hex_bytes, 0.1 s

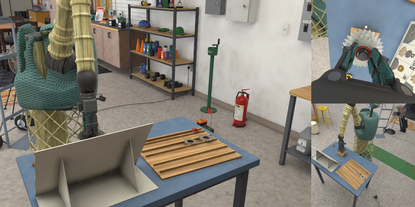R -290 575 1227, 0 100 0, 44 0 -90, 40. Base. Camera 716, 0 35 94, 100 -1 0

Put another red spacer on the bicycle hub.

80080080080080080081B800800800
